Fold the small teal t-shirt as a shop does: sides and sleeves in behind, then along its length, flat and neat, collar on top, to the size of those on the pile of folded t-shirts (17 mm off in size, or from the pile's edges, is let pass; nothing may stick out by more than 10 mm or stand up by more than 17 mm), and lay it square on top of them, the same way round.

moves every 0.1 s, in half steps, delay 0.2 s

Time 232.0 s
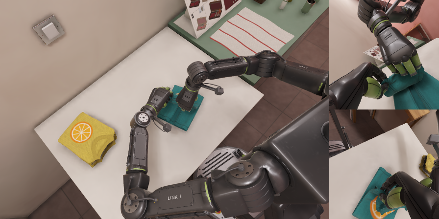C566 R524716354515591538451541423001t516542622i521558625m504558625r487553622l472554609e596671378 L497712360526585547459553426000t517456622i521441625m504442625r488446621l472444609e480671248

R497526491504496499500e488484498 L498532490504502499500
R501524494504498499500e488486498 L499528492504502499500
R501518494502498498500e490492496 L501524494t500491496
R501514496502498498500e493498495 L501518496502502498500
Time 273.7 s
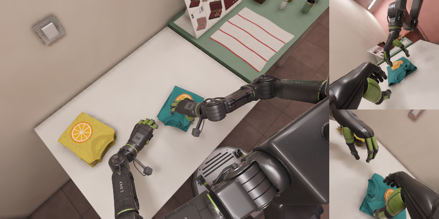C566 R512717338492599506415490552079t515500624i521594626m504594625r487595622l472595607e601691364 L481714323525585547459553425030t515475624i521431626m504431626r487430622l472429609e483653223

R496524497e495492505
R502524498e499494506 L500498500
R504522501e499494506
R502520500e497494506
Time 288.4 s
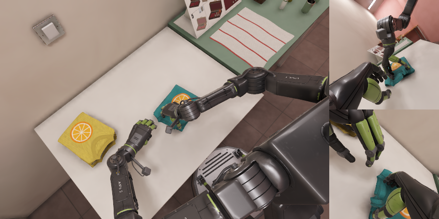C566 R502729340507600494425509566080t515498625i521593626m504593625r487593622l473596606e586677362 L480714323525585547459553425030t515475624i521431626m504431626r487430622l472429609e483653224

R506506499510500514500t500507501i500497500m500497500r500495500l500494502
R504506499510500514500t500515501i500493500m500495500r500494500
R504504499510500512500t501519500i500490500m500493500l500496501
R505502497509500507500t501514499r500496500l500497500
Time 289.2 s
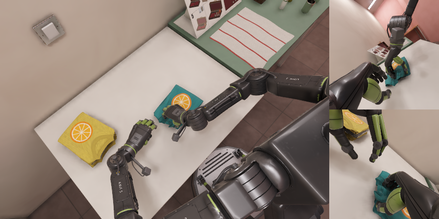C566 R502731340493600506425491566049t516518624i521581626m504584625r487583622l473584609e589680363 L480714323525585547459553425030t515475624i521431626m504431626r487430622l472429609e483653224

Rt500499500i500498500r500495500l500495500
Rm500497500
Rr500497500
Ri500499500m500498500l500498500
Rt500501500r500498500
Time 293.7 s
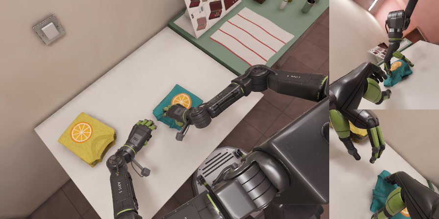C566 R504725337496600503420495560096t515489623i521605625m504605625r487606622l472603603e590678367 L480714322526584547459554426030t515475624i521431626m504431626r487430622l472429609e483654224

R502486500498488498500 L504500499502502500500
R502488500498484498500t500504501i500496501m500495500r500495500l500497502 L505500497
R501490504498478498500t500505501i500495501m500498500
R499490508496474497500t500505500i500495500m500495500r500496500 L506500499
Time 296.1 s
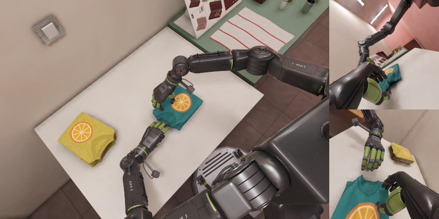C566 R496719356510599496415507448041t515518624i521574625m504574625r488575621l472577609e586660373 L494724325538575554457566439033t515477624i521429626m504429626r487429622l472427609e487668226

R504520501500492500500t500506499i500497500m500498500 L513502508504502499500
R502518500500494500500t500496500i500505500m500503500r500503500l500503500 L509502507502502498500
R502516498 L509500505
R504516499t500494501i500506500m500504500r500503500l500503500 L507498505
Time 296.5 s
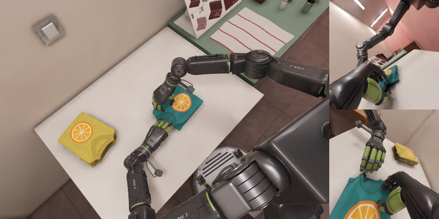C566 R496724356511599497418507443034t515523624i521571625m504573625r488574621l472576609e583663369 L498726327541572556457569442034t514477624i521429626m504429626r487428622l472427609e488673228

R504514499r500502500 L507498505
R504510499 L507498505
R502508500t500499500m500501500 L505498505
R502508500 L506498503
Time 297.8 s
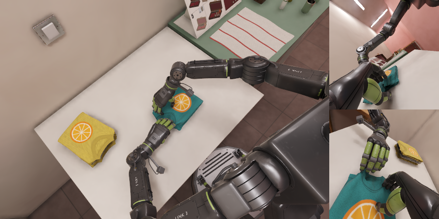C566 R496729356511599497419507442046t515516624i521577625m504577625r488578621l472579609e583665367 L501727331541572555457569442035t515478624i521428626m504428626r487427622l472426609e488675230

L518496515
Rt499500499 L517496511
Rt499500500m499501501 L515498506
Rt499500500 L514498504t500499500i500501500m500501500r500505500l500505500
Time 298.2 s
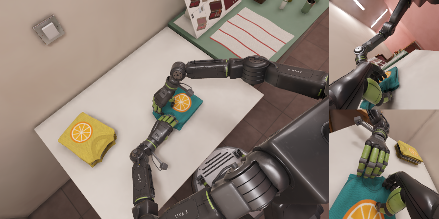C566 R496729356511599497419507442046t515516624i521577625m504577625r488578621l472579609e583665367 L504727334541572556457570443040t515481624i521426626m504426626r487425622l472423609e489676231

L510498502t500494499i500504499m501502499r500507500l500507500
L508498499t500495500i500505500m500505500r500504500l501504500
L505498497t500496500i500503500m500502500r500504500l501504500
Rm500501500 L503500496i500503500m500504500r500502500
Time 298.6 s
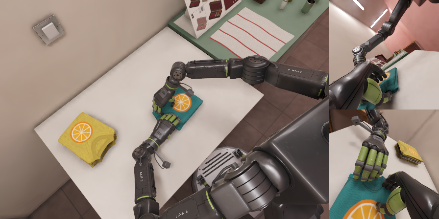C566 R496729356511599497419507442046t515516624i521577625m503577626r488578621l472579609e583665367 L506727335541572556457570442035t515478624i521428625m504427625r487430622l472428609e489677231

L501500496t500501500i500501500m500501500r500505500l500505500
L501500496t500495499i500503499m500502499
Rm501500499 L499500496t500496500i500504500m500505500r500502500l500502500
L499500496i500504500r500503500l500503500
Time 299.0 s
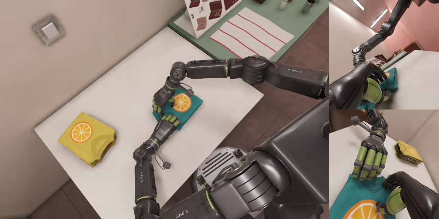C566 R496729356511599497419507442046t515516624i521577625m503577626r488578621l472579609e583665367 L506727334541572556457570443030t515476624i521432625m504431625r487434622l473432609e489677231

L499500496t500498501i500503501
Rm500501500 L501500496t500497500i500504500m500505500r500504500l500504500
L501500496t500496500i500505500m500505500
Rm500501501 L501500496t500495500i500506500m500505500r500504500l500504500
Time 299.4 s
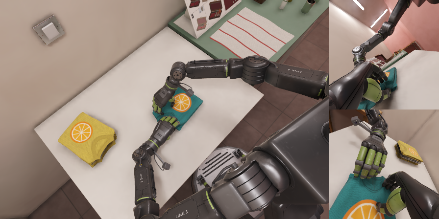C566 R496729356511599497419507442046t515516624i521577625m504577625r488578621l472579609e583665367 L505727334541572556457570442022t515472624i521435625m504436625r487437622l472435609e489677231

L499500496i500505500m500505500
Rt501500500 L499502496t499496500i500506500m500505500r500506500l500505500
L501502496t499495500i500506500m500505500r500506500l500506500
L501500496i500506500m500506500r500506500
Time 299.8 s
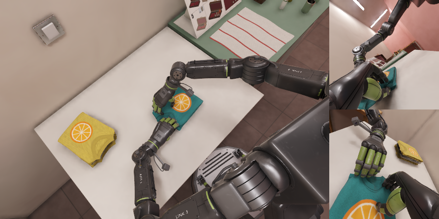C566 R496729356511599497419507442046t515516624i521577625m504578625r488578621l472579609e583665367 L505728333541572556457570443010t516467624i521442626m504442626r487442622l472440609e489677230

Lt500495500i500506499m500506499r500506499l500506500
Rt499500500 Lt500495500i500506499m500506500r500506499l500506500
Lt500494499i500506498m500507499
Lt500492500
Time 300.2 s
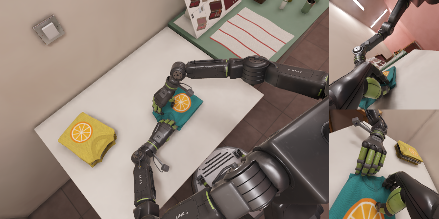C566 R496729356511599497419507442046t516516624i521577625m504578625r488578621l472579609e583665367 L504729332541572556457570443000t515463625i521448626m504447626r487449622l472447610e489677230

Rm499500500 Lt501493499i499502499m501504498
Lt501488496i499503499m501505497
Lt502481493i499508497m501508496
Lt502479491i499510496m501509495
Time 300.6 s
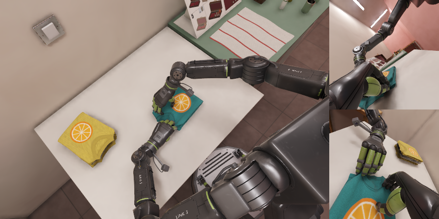C566 R496729356511599497419507442046t515516624i521577625m504577625r488578621l472579609e583665367 L504729332541572556457570443000t515461626i521452625m504448627r487453621l472450609e489677230

hold
hold
Rm501500500 L504496499i498509496
L506492499
L507490497
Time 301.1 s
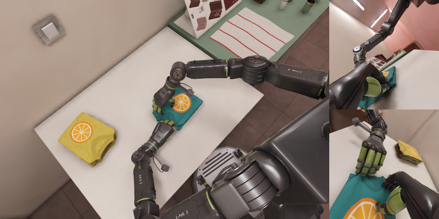C566 R496729356511599497419507442046t515516624i521577625m504577625r488578621l472579609e583665367 L504728332541572556457570443000t515459625i522452625m504448627r487453621l472450609e489677230

L509490497
L509492495
L511494496
L511496494
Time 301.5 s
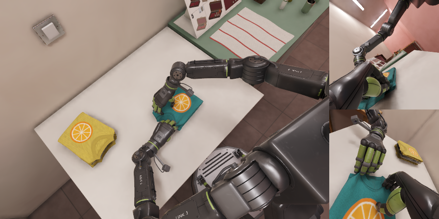C566 R496729356511599497419507442046t515516624i521577625m504577625r488578621l472579609e583665367 L506727331541572556457570442000t515459625i522452625m504448627r487453621l472450609e489675229

L511498494
L511498494
L513498492
L513498492
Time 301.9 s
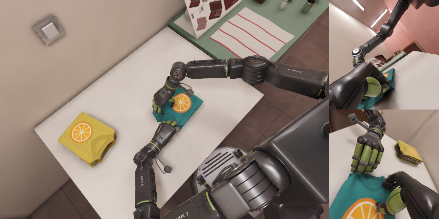C566 R496729356511599497419507442046t515516624i521577625m504577625r488578621l472579609e583665367 L508727330541572556457570443000t515459625i522452625m504448627r487453621l472450609e489675228

Rm499501500 L511498494
L511498494
L509498495
hold
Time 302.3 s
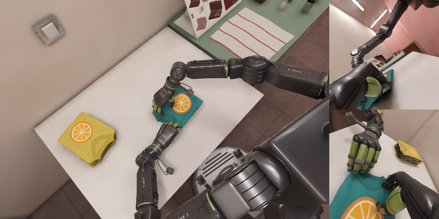C566 R496729356511599497419507442046t515516624i521577625m504577625r488578621l472579609e583665367 L509727329541572556457570442000t515459625i522452625m504448627r487453621l472450609e490674227

Rt499499501
hold
Rm500500501
hold
Rm501500501
Rm501500500
Rt500500499
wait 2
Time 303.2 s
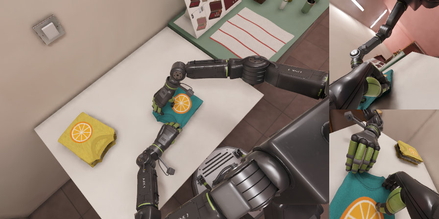C566 R496729356511599497419507442046t515516624i521577625m504577626r488578621l472579609e583665367 L510727329541572556457570443000t515459625i522452625m504448627r487453621l472450609e490674226

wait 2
Rm499501500
hold
Rm499501499 L504500499
L505502497
L505506497
Rt501500500 L505506497
L505506497
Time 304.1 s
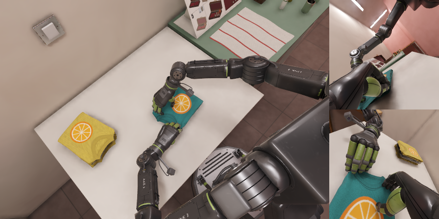C566 R496730356511599497419507442046t515516624i521577625m503578625r488578621l472579609e583665367 L510728328541572556457570443000t515459625i522452625m504448627r487453621l472450609e490674226

Rm501500501 L505504497l500501500
Ri501500500 L506498501t501485494i498506497m500506496r500498501l500498500
Rt499500500 L507492505t500493497i499501499m500503497r500496501l500496500
L507490505t500509499i500488501m500490498r499485501l500486500
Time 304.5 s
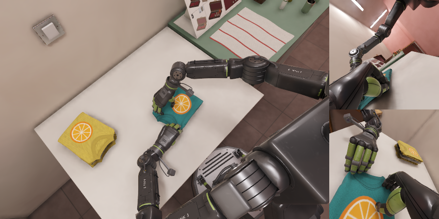C566 R496730356511599497419507442046t516516624i521577625m504578625r488578621l472579609e583665367 L511729328541572556457570443000t515459625i522451625m504448627r487452621l472451609e490675226

L506492503t500504500i500494500m501497499r500494500l500493500
L506494503t500515500i500486500m501486499r500486500l500487500
Ri499500500 L505492505t500505500i499495500m501496500r501496499l501496500
L505492505t500511500i500488500m500489500r501491499l500492500
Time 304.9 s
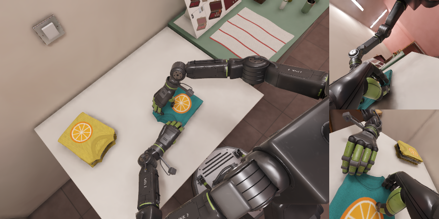C566 R496730356511599497419507442046t515516624i522577625m504578625r488578621l472579609e583665367 L512728329541572556457570442009t515465624i521443625m504441625r487442622l472440610e490675226

Rm499500500 L504492503t500502500i500496500m500498500r500496500l500496500
L502494498t500506500i500493500m500495500r500493500l500492500
L499496492t500502500i500497500l500495500
L496500487t500503500i500497500m500497500l500496500
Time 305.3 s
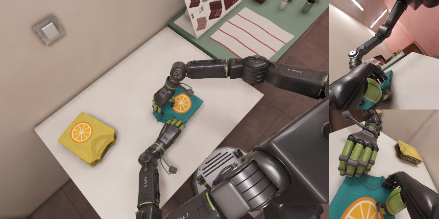C566 R496730356511599497419507442046t515516624i521577625m504578625r488578621l472579609e583665367 L512727330541572556457570443025t515473624i521434625m504433625r488434621l472433610e490674227

L494500485t500502500i500498500m500498500r500498500
L492498485
L490498484m500499500r500499500l500499500
L489498482t500501500
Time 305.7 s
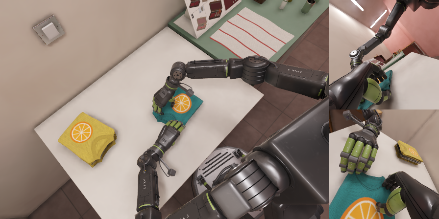C566 R496730356511599497419507442046t515516624i521577625m504577625r488578621l472579609e583665367 L510727327541572556457570443031t515476624i521430625m504430625r488429621l472428610e490673225

L487498480t500501500i500499500m500499500r500499500l501499500
Rm501499500 L485498479
L485498479t500501500
L481496481496498501500
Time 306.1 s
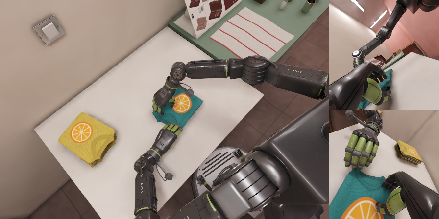C566 R496730356511599497419507442046t515516624i521577625m504577625r488578621l472579609e583665367 L507727323541572556457570443033t515477624i521429625m504429625r487429621l473427610e489670223

L476490484491496505500
L472482488491496507500
L467476489491496507500
L461472492491496507500
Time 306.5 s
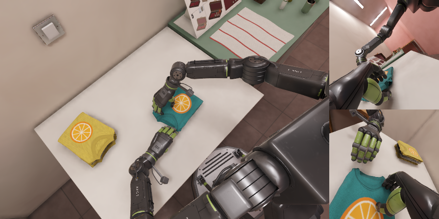C566 R496730356511599497419507442046t515516624i521577625m504577625r488578621l472579609e583665367 L502726319539575554457566439034t515477624i521429625m504429625r487428621l473427610e488666222

Rm499501500 L458470494491496505500
L460470496493496505500
L462470498495496505500
L466474499495498505500
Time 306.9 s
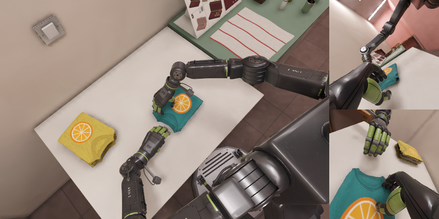C566 R496730356511599497419507442046t515516624i521577625m504577625r488578621l472579609e583665367 L492720317533580550456560433034t515477624i521429625m504429625r487428621l473427610e485656221

L472476498495498503500
L484484500496498501500
L496492499
hold
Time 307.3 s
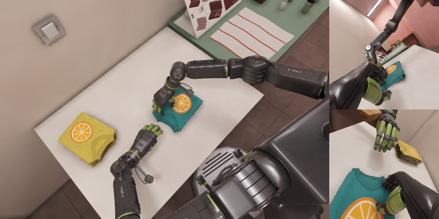C566 R496730356511599497419507442046t515516624i521577625m504577625r488578621l472579609e583665367 L485715317531583547456556430034t515477624i521429625m504429625r487428621l473427610e484651222

hold
R504490499m501500500l500501500
R504482499500502502500t500499500i500501500m501501500r500501500
R504478501500504502500
R504476501502504502500m500501500l500501500
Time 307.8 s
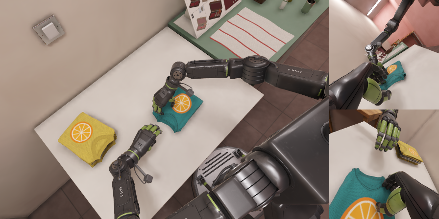C566 R496729356511599497419507442046t515516624i521577625m504577625r488578621l472579609e583665367 L485715317531583547456556430034t515477624i521429625m504429625r487428621l473427610e484651222

R504474501502504500500
R504472499500504500500t500499500i500501500r500501500l500502500 L502498498
R504474499500504502500m500501500
R504476501500506502500t500498500i500502500r500502500
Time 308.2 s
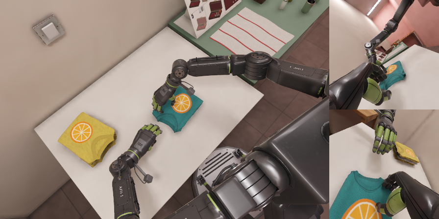C566 R496724356510599497417507445048t515516624i521578625m504578625r488579621l472581609e585663371 L485715317531583547456556430034t515477624i521429625m504429625r487428621l473427610e484651222

R506480501502512502500m500501500e511486518
R506482503501518504500t500498500i500502500m500502500r500502500l500502500
R507484505501524504500
R511484506502528502500t500498500i500502500m500502500r500502500
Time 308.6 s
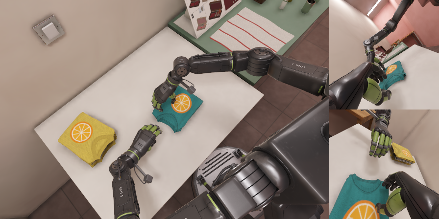C566 R497719356508600497413505451051t515514624i521580625m504579625r488580621l472582609e589661376 L485715317531583547456556430034t515477624i521429625m504429625r487428621l473427610e484651222

R513484508502530502500
R517484509501532504500t500498500i500502500m500502500r500502500l501502500
R521486511501532504500
R522486514501532504500t500498500i500502500m500502500r500502500l500502500
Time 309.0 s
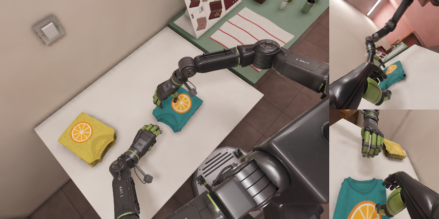C566 R498717357505600497405504468054t515512624i521582625m504581625r488582621l472584609e593659380 L485715317531583547456556430034t515477624i521429625m504429625r487428621l473427610e484651222

R524486516503532505500l500501500e523482522
R526486518503532505500t500498500i500502500m500502500r500502500l500502500e521486519
R527488520501532504500l500501500e524492518
R531490521502532502500t500498500i500502500m500502500r500502500l500502500
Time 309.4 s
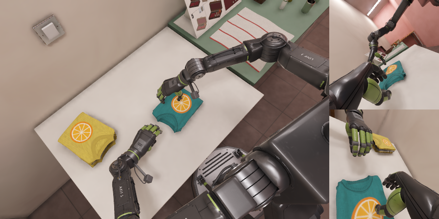C566 R503714361500600499400500494058t515510624i521584625m504583625r488584621l472587609e601655387 L485715317531583547456556430034t515477624i521429625m504429625r487428621l473427610e484651222

R533490523502530502500l500501500
R533492523501530504500t500498500i500502500m500502500r500502500l500501500
R533492523501530504500
R535492524502528502500t500498500i500502500m500502500r500502500l500501500
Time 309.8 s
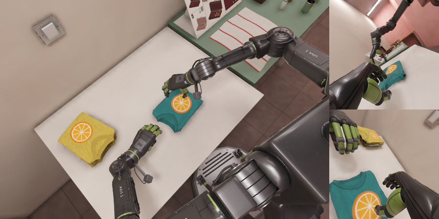C566 R508712366498600500401498515062t515509624i521586625m504585625r487586621l472589609e605655390 L485715317531583547456556430034t515477624i521429625m504429625r487428621l473427610e484651222

R535494526502526502500
R533496525502524502500t500498500m500502500l500501500
R533496523502522502500r500501500
R531496521502522502500t501498500i500501500r500501500l500501500e517500507
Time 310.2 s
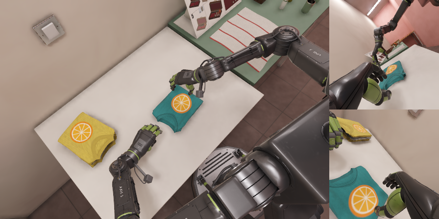C566 R516711372495600502408494538066t514507624i521588625m504587625r487588621l472590609e613657393 L485715317531583547456556430034t515477624i521429625m504429625r487428621l473427610e484651222

R529498521502520502500e515498506
R527498520502518502500i500501500m500501500r500501500l500502499
R528498518502516500500t500499500i500501500
R524496516502514500500
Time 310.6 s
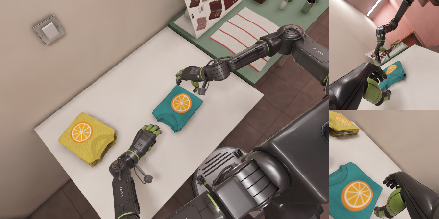C566 R522710377493600504415492552068t515505624i521588625m504588625r487589621l472591609e617657395 L485715317531583547456556430034t515477624i521429625m504429625r487428621l473427610e484651222

R515498508l501500500
R506498501500502500500
Rl501499501
Rl500500501
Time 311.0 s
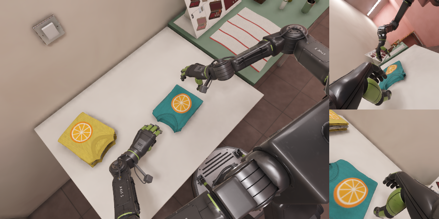C566 R525710380493600505420491559069t515504624i521589625m504589625r487589621l472592608e619657396 L485715317531583547456556430034t515477624i521429625m504429625r487428621l473427610e484651222

R502498500 B499500500
B492501505
B479502512
Rl500499501 B465502521
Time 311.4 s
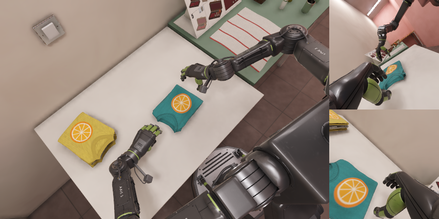C566 R525710379493600505420492559070t515504624i521589625m504589625r487589621l473591608e619657395 L485715317531583547456556430034t515477624i521429625m504429625r487428621l473427610e485651220

L508494489502500502500 B453503528
Rl500499500 B445504532
Rl500501500 B441504534
B443503533
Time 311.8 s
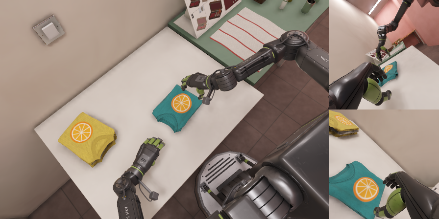C566 R527710359493600505416491553070t515504624i521589625m504589625r487589621l472590609e620657379 L491715294527583549461556427034t515477624i521429625m504429625r487428621l473427610e500650194

Rl500501500 B449503530
B458503525
B470502518
B485501509
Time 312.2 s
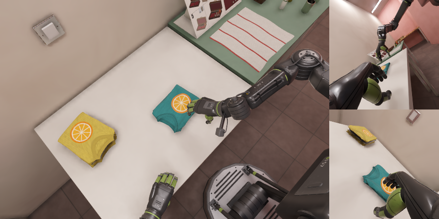C566 R532710333492600505411491546070t515504624i521589625m504589625r487589621l472592608e622657364 L503715265522583552467556424034t515477624i521429625m504429625r487428621l473427610e516651171

hold
hold
hold
hold
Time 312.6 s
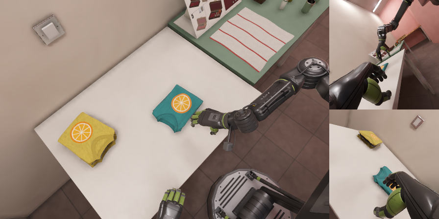C566 R535710323492600504410491543070t515504624i521589625m504589625r487589621l472591609e624657358 L508715254520583552470556423034t515477624i521429625m504429625r487428621l473427610e524652161

hold
hold
hold
hold
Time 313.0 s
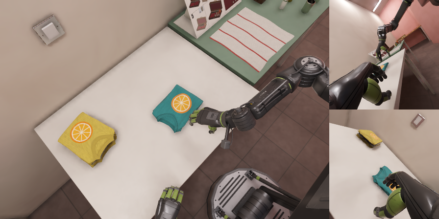C566 R534710324492600504410491543070t515504624i521589625m504589625r487589621l472591609e624657358 L507715255521583552470556423034t515477624i521429625m504429625r487428621l473427610e524651161

hold
R501498503r500501500l500501500 L504498499t500501500m500499500r500499500l500499500
R495498513500502500500 L515496499502498501500
R487496525500504500500t500499500i500501500m500501500 L527496497504494499500i500499500
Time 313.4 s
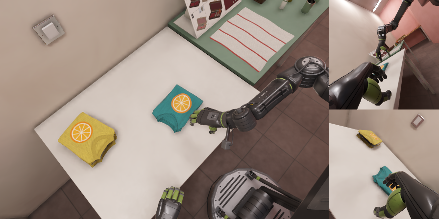C566 R534710324492600504410491543070t515504624i521589625m504589625r487589621l472591609e624657358 L507715255521583552470556423034t515477624i521429625m504429625r487428621l473427610e524651161

R480496531498504499500 L535500498504492499500
R478498537498504499500i500501500r500501500l500502499 L539500499504492499500t500501500i500498500m500499500r500499500l500499500
R477500541500506500500t500499500m500501500 L542500500507492498500i500499500
R476500542500506500500t500499500i500501500m500501500r500501500 L544500501507492498500t500502500i500499500m500498500r500498500l500498500
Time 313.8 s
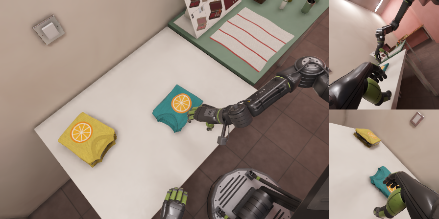C566 R530710330493600504411492545071t515504624i521590625m504590625r487590621l473591609e623657357 L512716255519581555473558423036t515478624i521428625m504428625r487427621l473426610e524646160

R474502542498506499500r500501500e484494492 L546502502507492498500i500499500
R474502542498506499500t500498500i500502500m500501500r500501500l499504499e482492491 L550502503509490499500t500502500i500498500m500498500r500498500l500498500
R474502544498506499500m500501500r500501500e480492491 L549504505509490499500
R474504544499508497500m500502500r500502500l499504498e477496487 L548506509507490498500t501502500i500498500m500498500r500498500l500498500
